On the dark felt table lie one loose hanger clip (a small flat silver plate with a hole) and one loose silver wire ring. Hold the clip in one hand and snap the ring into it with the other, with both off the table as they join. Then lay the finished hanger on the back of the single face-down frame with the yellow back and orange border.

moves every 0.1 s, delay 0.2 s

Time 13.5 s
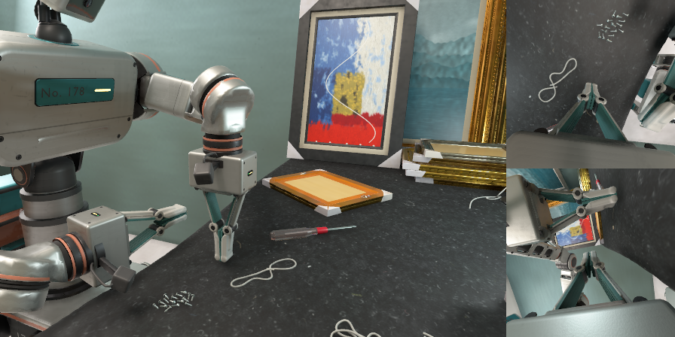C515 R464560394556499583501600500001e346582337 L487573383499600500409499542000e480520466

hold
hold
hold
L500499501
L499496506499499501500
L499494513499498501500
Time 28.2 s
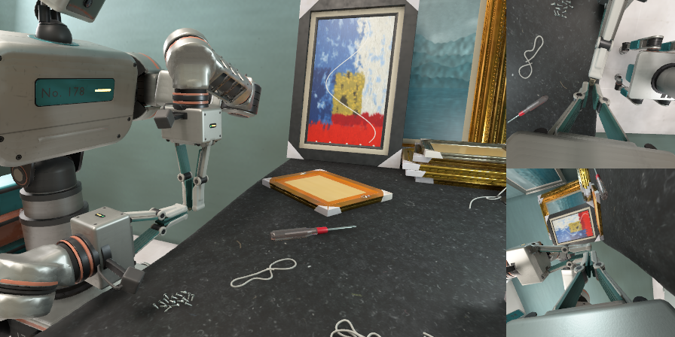C515 R464560394555500584500600500001e347584340 L471557403499600500414499552011e491512482

hold
hold
R500500500500500500528
hold
hold
hold
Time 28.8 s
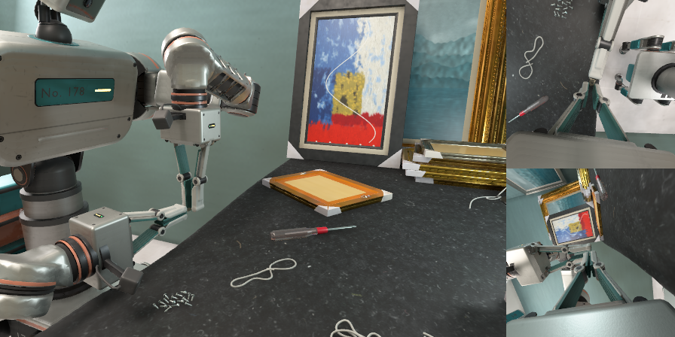C515 R464560394555500584500600500005e347584340 L470557402499600500415499552011e491512482

R500500499 L501500501
R498499497500501500500 L504500505
R496497493500504500500 L508500510
R491493485500509500500 L515500517
R486489477500514500500 L523500525
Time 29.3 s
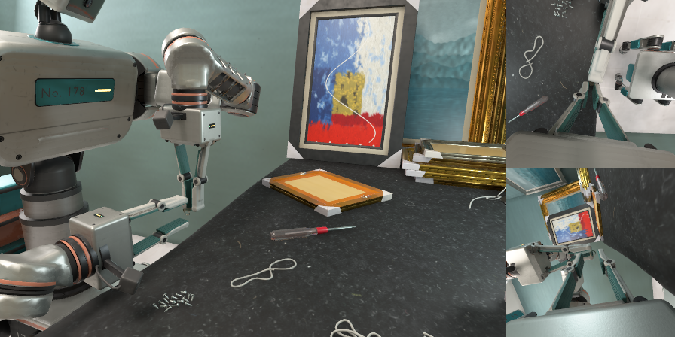C515 R464559393555500583500600500034e346584340 L471557403500600500415500552011e492512483

R485488475500515500500 L534500534e514505537
R487490478500514500500 L543500542e515508544
R491493484500510500500 L549501546
R494495489501507500500 L552502547
L553502547
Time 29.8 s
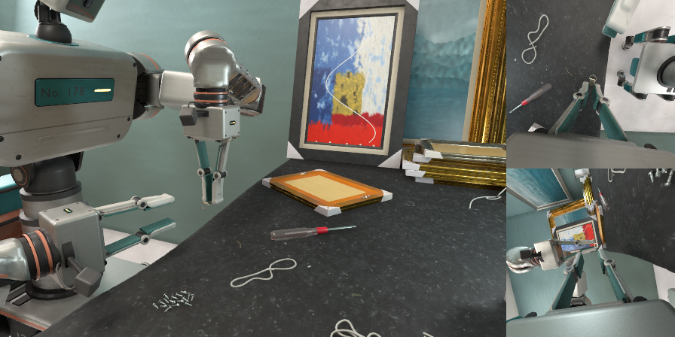C515 R459556385569500572499600500034e333583342 L483557415499600500415500552011e497515498

L553503547e506509546
L554504547e504511543
L554505547e502512540
R500500500 L554506546e500511538
L554506546e499506537
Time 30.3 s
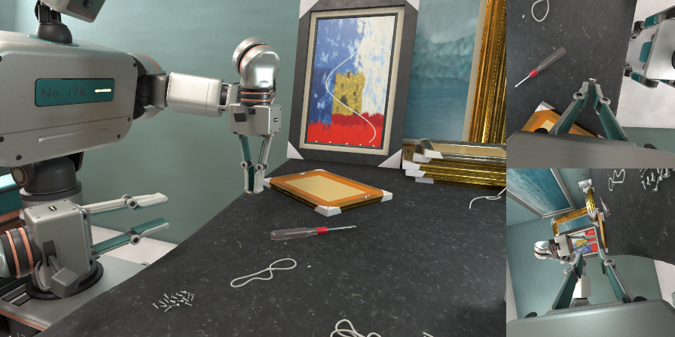C515 R458555383572500569499600501034e331582342 L504558434499600500415499552011e500518516

L554507547e499502535
L553508547500500499500
L553510547
L551512547
L546514544
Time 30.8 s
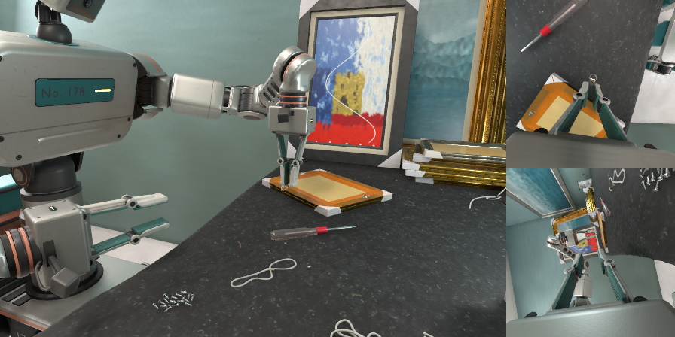C515 R458555383572500569499600501034e331583343 L526561453499600500415499552011e499521530

L540516540
L532517534
L525517529e495516510
L519513525e495513509
L516508523
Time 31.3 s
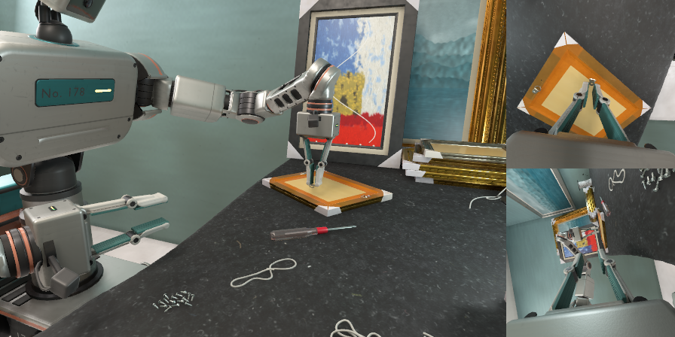C515 R458555383572500569499600501034e331583342 L543566469499600500415499552011e497526536

L514505521
L512503520
L511503518500500499500
L510503517
L509503516
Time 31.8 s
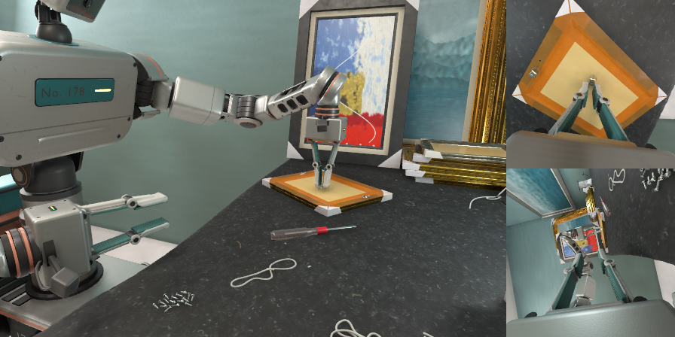C515 R458555383572500569499600501034e331582343 L549570478500600500415500552011e496528540

L508503514
L507503510
L505503507
hold
hold
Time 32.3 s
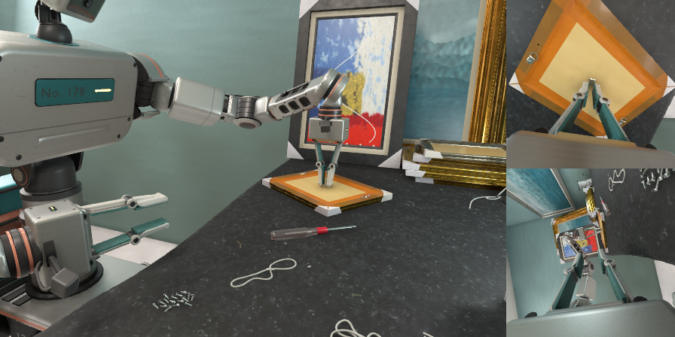C515 R458555383572500569499600501034e331582343 L553571484500600499415500552011e496529542

L500500501
hold
hold
L501498501
L501496502
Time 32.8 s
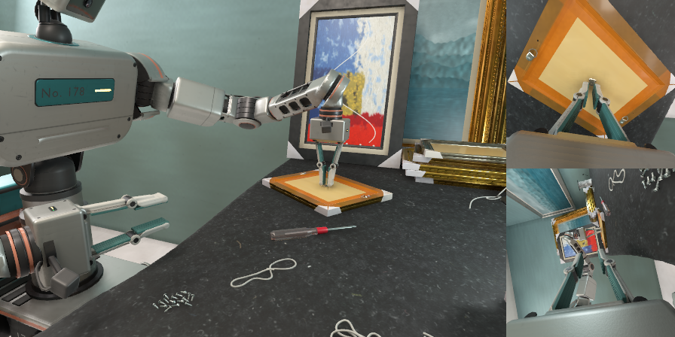C515 R458555383572500569500600501034e331582343 L553571485500600500415501552011e495529542

L502494504
L503495505
L504496507
L505498508
L506500509
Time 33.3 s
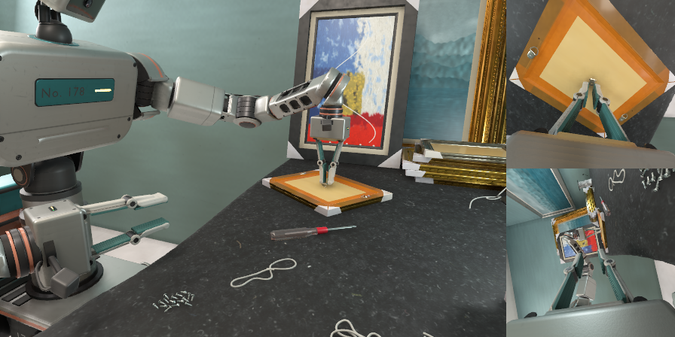C515 R458555383572500569500600501034e331582343 L554570486500600500415500552011e496528543

L506502509
L506504509
L505505508
L504504507
L503504505
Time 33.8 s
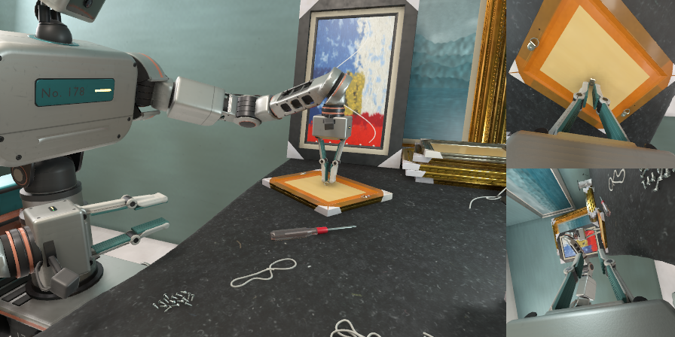C515 R458555383572500569499600501034e331582343 L556570489500600500415500552011e495528543

hold
hold
hold
hold
L500501501
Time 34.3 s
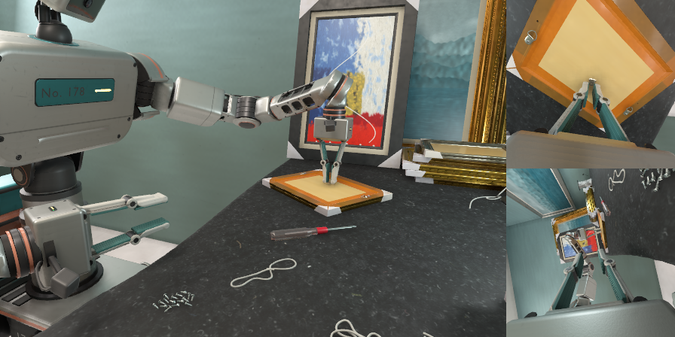C515 R458555383572500569499600501034e331582343 L557571491500600500415500552011e495529544

L500503501
L501505502
L501506502
L500500500
hold
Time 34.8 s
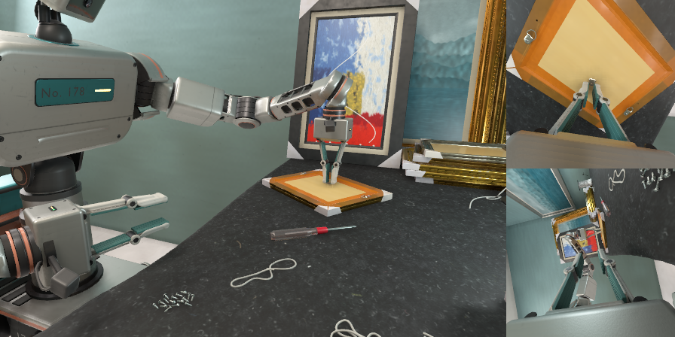C515 R458555383572500569500600501034e331582343 L557572491500600499415501552011e495529544

hold
hold
hold
hold
L500500500500500500513
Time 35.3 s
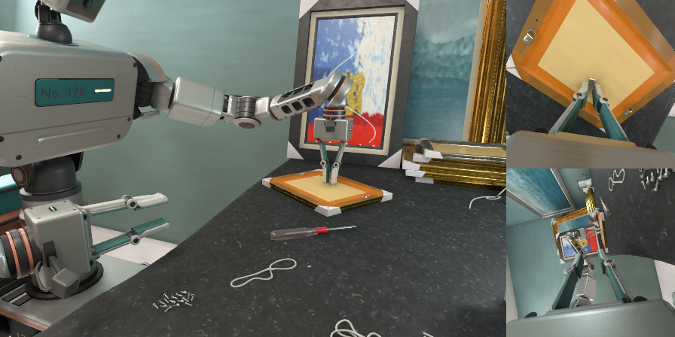C515 R458555383572500569499600501034e331582343 L557571491500600500415500552011e495529544

hold
hold
hold
L500499500
L500496500
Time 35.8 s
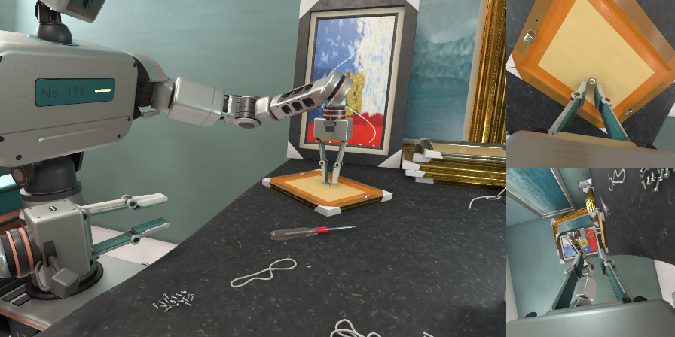C515 R458555383572500569500600501034e331582343 L557571491500600500415500552024e495529544

L500492500
L499484499
L497476497
L494466493
L490460490
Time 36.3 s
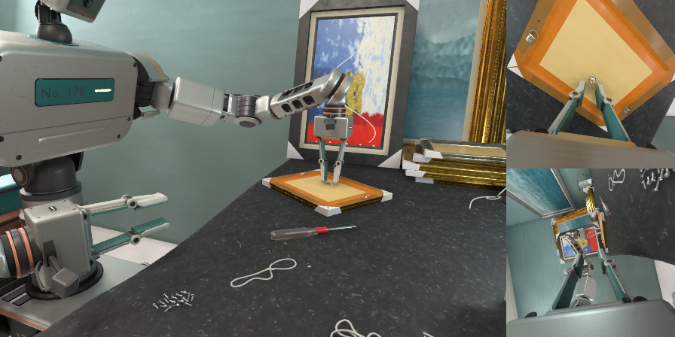C515 R458555383572500569500600501034e331582343 L557569491500600500415500552024e496526544

L489462488
L489468488
L491478491e503478499
L493486493e502482501
L496492496
